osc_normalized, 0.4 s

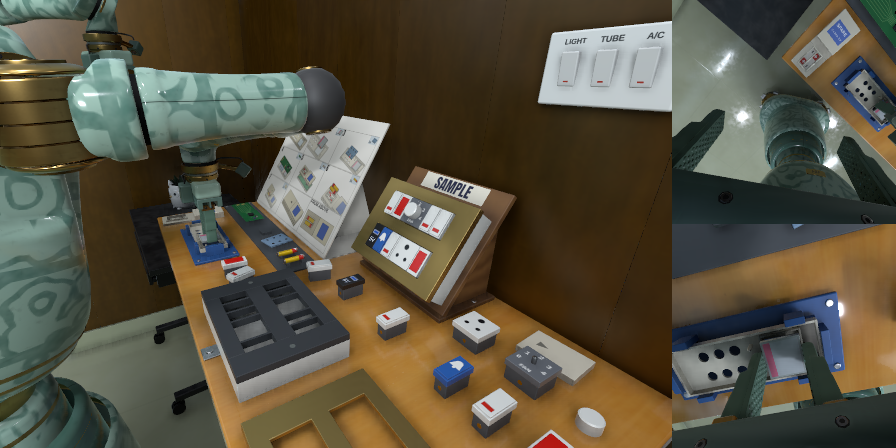R 389 -104 40, 0 0 -100, -50 -86 0, 35. L 400 153 278, 0 0 -100, 0 -100 0, 110. Base. Camera -83 -686 350, 80 46 -38, 50 -87 0

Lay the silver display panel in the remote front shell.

[0.002, 0.002, -0.043, 0.000, 0.000, 0.000, 0.43, 0.000, 0.000, 0.000, 0.000, 0.000, 0.000, -1.00, 0.000, 0.000, 0.000]
